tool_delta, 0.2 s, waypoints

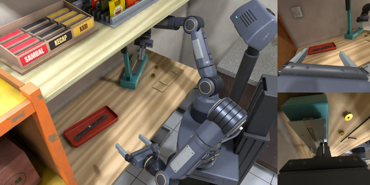R 19 902 1232, -16 82 -55, 96 0 -27, 3. L -33 845 567, -62 13 78, 78 28 57, 110. Base. Camera 998, 0 70 71, 100 0 0

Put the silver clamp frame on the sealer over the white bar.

R503500505501499501497 L500500500500500500500 B500500500
